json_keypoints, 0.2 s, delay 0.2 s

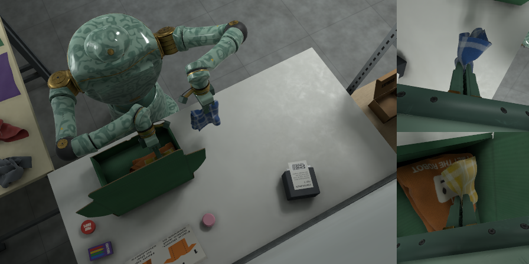R 572 -8 905, 62 1 -79, 79 2 62, 3. L 515 237 1019, 25 0 -97, -97 -1 -25, 3. Base. Camera 1041 10 2210, -35 12 -93, 44 90 -5
{"right": {"points": [497.6, -9.4, 999.4, 562.6, -8.4, 897.9, 580.5, -8.0, 911.9]}, "left": {"points": [485.1, 236.7, 1134.9, 504.4, 236.5, 1016.0, 526.5, 236.7, 1021.7]}, "base": [0.0, 0.0, 0.000]}

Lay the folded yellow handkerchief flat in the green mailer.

{"right": {"points": [484.7, -9.6, 989.1, 540.2, -9.0, 882.2, 557.3, -8.7, 893.0]}, "left": {"points": [485.1, 236.9, 1135.0, 505.7, 236.7, 1016.4, 525.0, 236.9, 1021.4]}}
